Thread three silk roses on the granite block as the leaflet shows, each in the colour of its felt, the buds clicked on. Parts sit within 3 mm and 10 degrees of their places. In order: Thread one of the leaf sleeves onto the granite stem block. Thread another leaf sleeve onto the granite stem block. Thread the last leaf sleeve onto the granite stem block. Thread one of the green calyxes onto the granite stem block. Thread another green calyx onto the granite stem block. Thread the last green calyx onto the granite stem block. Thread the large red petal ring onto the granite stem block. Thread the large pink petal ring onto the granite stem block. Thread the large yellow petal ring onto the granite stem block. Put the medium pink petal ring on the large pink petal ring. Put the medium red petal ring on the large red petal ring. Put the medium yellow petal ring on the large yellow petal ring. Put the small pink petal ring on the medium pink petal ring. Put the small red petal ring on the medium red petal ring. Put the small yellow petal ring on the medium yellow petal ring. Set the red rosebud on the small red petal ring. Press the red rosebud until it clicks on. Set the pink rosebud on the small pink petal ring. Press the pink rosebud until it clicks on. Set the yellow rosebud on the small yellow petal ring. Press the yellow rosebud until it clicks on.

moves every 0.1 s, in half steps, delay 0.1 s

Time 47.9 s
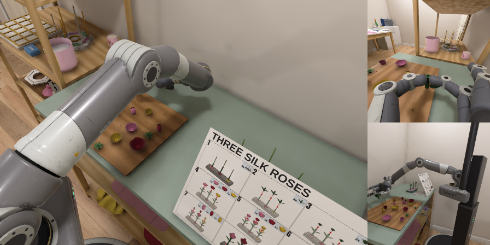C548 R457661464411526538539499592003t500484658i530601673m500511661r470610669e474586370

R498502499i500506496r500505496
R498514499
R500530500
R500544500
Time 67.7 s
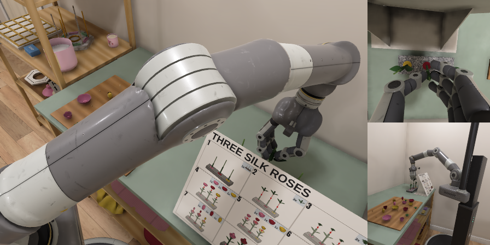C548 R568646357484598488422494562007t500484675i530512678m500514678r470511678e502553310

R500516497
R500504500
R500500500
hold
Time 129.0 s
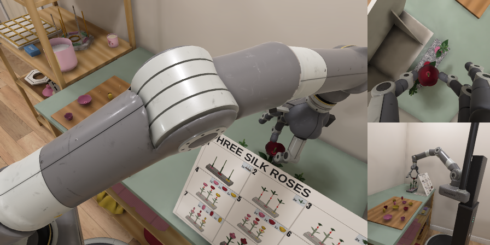C548 R569640358479598503510499600049t500462676i530595676m500534678r470603674e501550305

R500468500t500496500m500503500r500499500
R500448500t500487500i500514493m500513500r500511493
R497434503t500486500i500517491m500515500r500514491
R482432519i500517490r500513491
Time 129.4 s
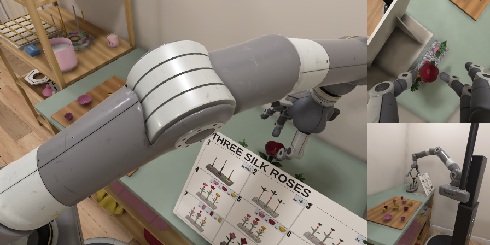C548 R569633358479598503510499600059t500457676i530597675m500539678r470604673e499548306

R464438537i500516489r500508494
R442456553500498500500i500514490r500508493
R429478563i500510492r500508493
R421496567i500505495r500505496
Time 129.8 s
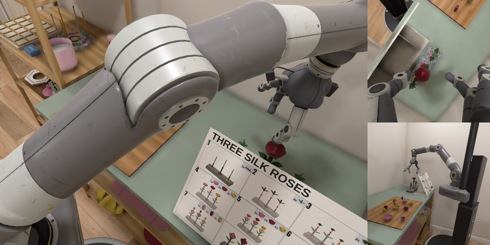C548 R561620365480598504509498600081t500447676i530619662m500551678r470619662e493542308

R418504567
R416508566i500502498r500505496
R419512563
R417516561
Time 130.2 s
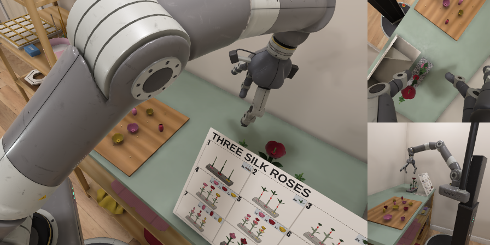C548 R543620379480598503509499600082t500446676i530624657m500551678r470623658e485535312

R416518560
R416518557r500502498
R414520556e480490515
R414522556
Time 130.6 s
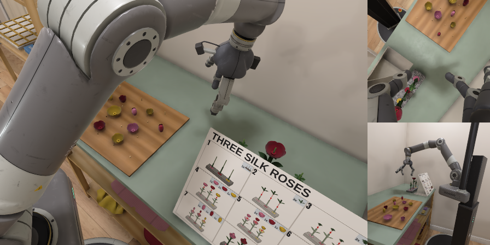C548 R525624393480598503509499600082t500446676i530625656m500551678r470623659e479531316

R415522554
R414524553
R412526552
R412526549
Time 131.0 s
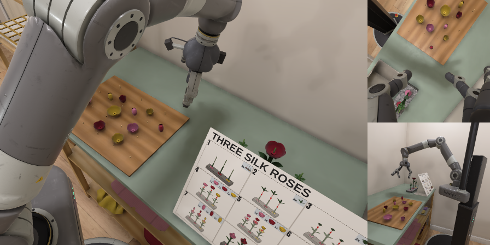C548 R505630405480598503509499600082t500446676i530625656m500551678r470623659e475530320

R411526548
R412526546
R412528546
R410530545
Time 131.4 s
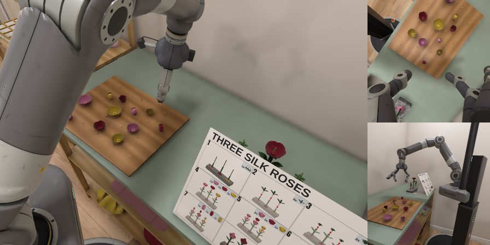C548 R485636416480598503509499600082t500446676i530625656m500551678r470623659e470530327

R410530542
R409530541
R410530539
R408530538
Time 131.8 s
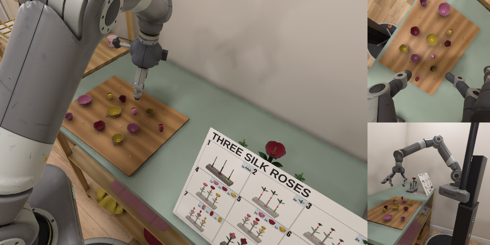C548 R465642425480598503509498600082t500446676i530625656m500551678r470623659e466532335

R408532538
R408532535
R409532534
R408534532
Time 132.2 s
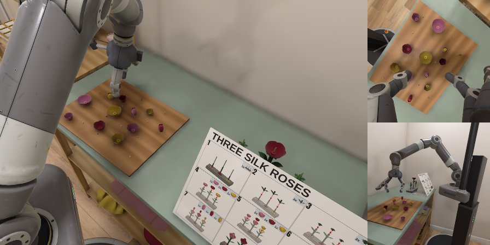C548 R444650434480598503509498600082t500446676i530625656m500551678r470623659e461535344

R406536531
R408536530
R407536527e471528544
R413538523
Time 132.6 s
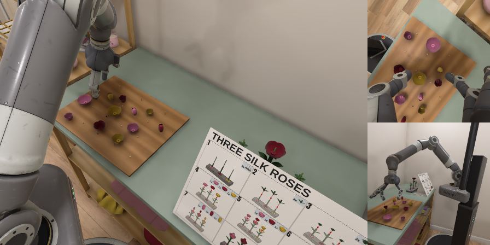C548 R423658440480598503509499600082t500446676i530625656m500551678r470623659e453540354

R418540520
R437536513
R460530508
R483518504
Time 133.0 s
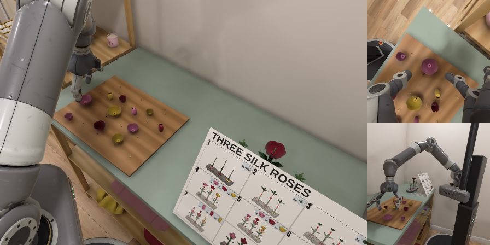C548 R405667445480598503509499600082t500446676i530625656m500551678r470623659e446547363

hold
hold
hold
R500518500t500504500m500496500r500502498
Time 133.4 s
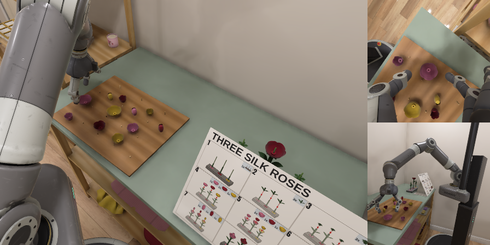C548 R403669445480598504509498600082t500446676i530625656m500551678r470623659e445548364

R502538501t500505500m500495500
R502542501t500505500m500495500
R502534501t500505500m500495500
R501524498t500505500m500495500
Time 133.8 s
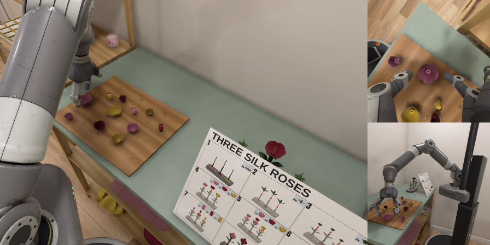C548 R403675446479598504509498600074t500450676i530625656m500547678r470622660e446551367

R501516498t500505500m500495500
R500508500t500505500m500495500
R500502500t500505500m500495500
Rt500505500m500495500
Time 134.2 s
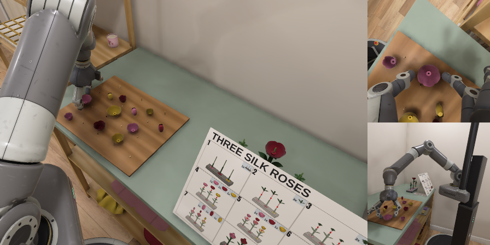C548 R403679446479598504509498600064t500455676i530625656m500542678r470622660e446553368

Rt500505500m500495500
Rt500505500m500495500
Rt500505500m500495500
Rt500501500m500500501
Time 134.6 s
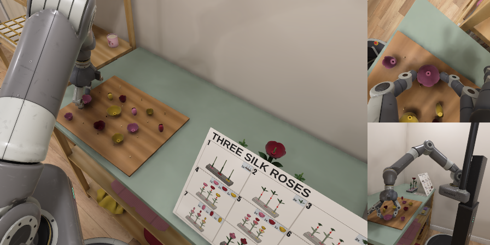C548 R403679446479598504509498600053t500460676i530625656m500537678r470622660e446553368

Rt500503499i500499502m500495499r500502498
Rt500506499i500495504m500490498r500499501
Rt500508498i500493506m500485496r500495504
R500498500i500492506m500487497r500492506
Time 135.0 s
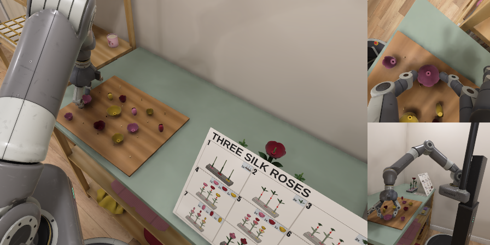C548 R403679446479598504509498600051t500461676i530624658m500535678r470621660e446553368

R500486500t500510498i500492506m500486497r500491507
R504472498i500492506m500487497r500492506
R529458493i500492505r500492505
R557448491i500492505r500496502
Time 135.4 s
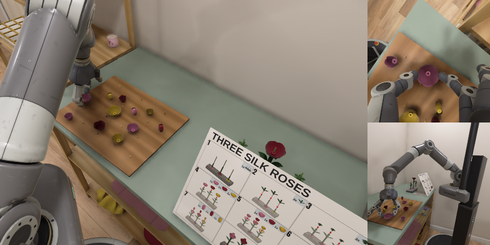C548 R404676446479598504509498600048t500462675i530614665m500533678r470612667e446552367

R580450486i500492505r500497502
R589460481i500492505r500494503
R593466476i500492504
R594468475i500491504r500496502
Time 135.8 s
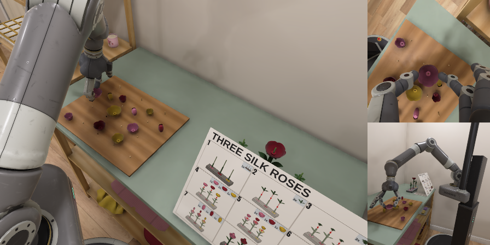C548 R420666443480598504509497600047t500463675i530604671m500533678r470606671e453545359

R596472473i500493504r500496502
R595474470r500496502
R594474469
R592474465
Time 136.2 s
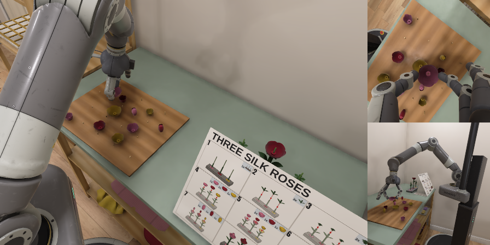C548 R441659437479598504509497600047t500463675i530596676m500533678r470599674e462540349

R592474465r500497501
R592476462
R592478462
R591478459
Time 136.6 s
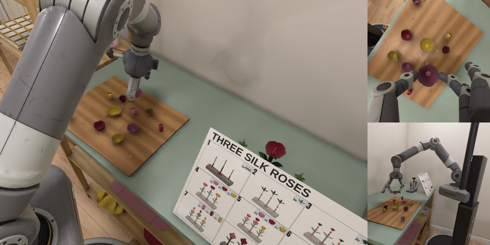C548 R462654429479598504509497600047t500463675i530595677m500533678r470596676e469537340

R590478458
R588478457
R590478455e527498465
R589480452e527500465
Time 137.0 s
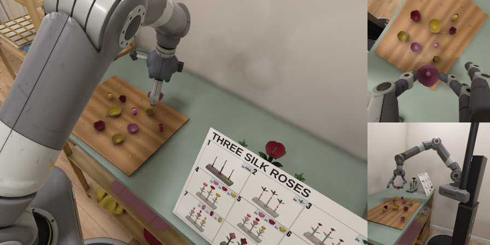C548 R482649420479598504509498600047t500463675i530595677m500533678r470595676e474535332

R588480451e523500467
R586480450
R585482448
R585484446
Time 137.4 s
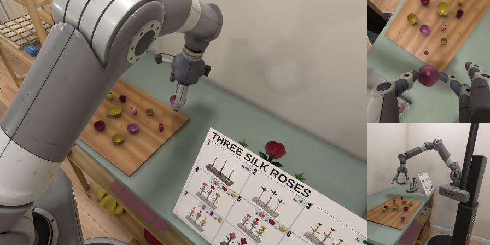C548 R502644409479598504509498600047t500463675i530595677m500533678r470595676e479535324

R586482444
R584482443
R581484440
R580488439
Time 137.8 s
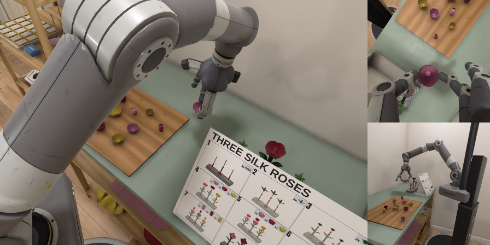C548 R521640397479598504509498600047t500463675i530595677m500533678r470595676e484536318

R580490439
R578490438
R574492437
R565498437
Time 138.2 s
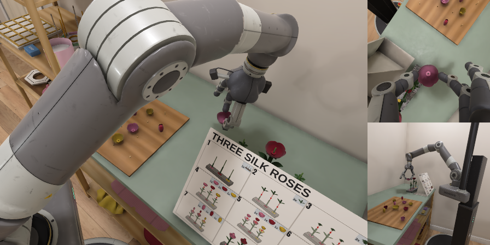C548 R539638383479598504509498600047t500463675i530595677m500533678r470595676e489538313

R549508450
R534514466
R516510484
hold
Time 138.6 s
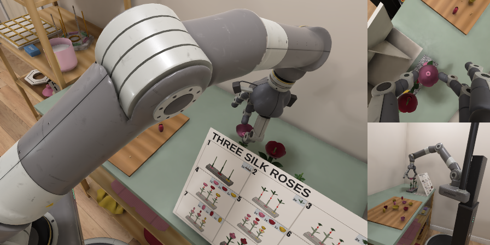C548 R550639372479598504509498600047t500463675i530595677m500533678r470595676e493541309

hold
hold
R499506502
R499514502
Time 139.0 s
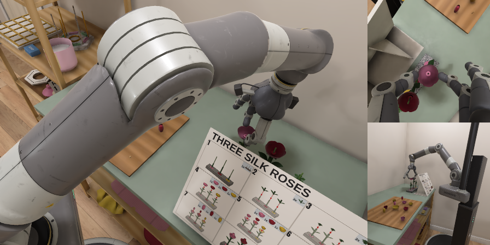C548 R551639372479598504509498600047t500463675i530595677m500533678r470595676e493542309

R500518500
R500518500
R500510500
hold
